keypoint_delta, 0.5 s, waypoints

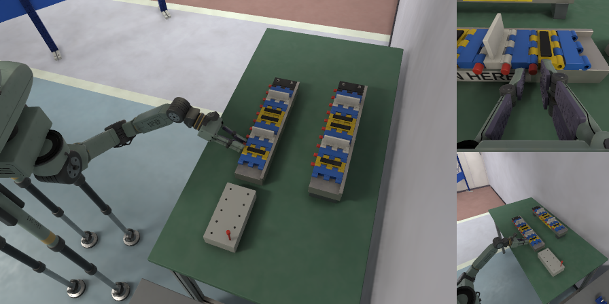R -52 993 743, 84 43 -33, -36 -1 -93, 22. Base. Camera 1035, -8 81 58, 100 9 0

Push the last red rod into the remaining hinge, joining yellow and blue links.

R478483497499500501496507502 B500500500
